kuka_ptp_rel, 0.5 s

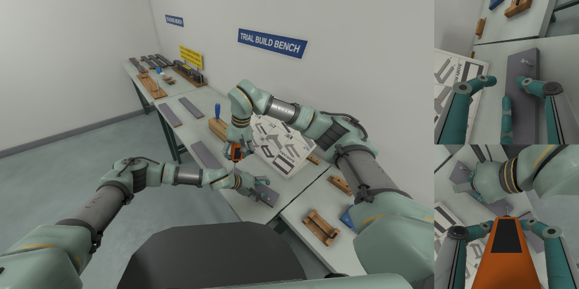R joints 79 27 -71 104 -146 134 147, 479 -107 190, 1 0 -100, 52 85 0, 36, tips 0 -29 145, 26 14 145, -15 11 145. L joints 64 8 -102 96 -149 29 -100, 407 -225 39, 11 -82 -56, -90 16 -42, 40, tips 0 27 146, 25 -14 146, -24 -14 146. Torso joints 444. Base. Camera 106 -6 622, 70 -5 -71, -7 -100 0

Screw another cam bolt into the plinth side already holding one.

R: PTP_REL {A1 -0.43, A2 0.03, A3 -0.06, A4 0.08, A5 -0.21, A6 -0.31, A7 0.15}
R: GRIP(21.2)
L: GRIP(51.2)
L: SET_thumb({thumb_x 0.0, thumb_y 1.1, thumb_z 0.9})
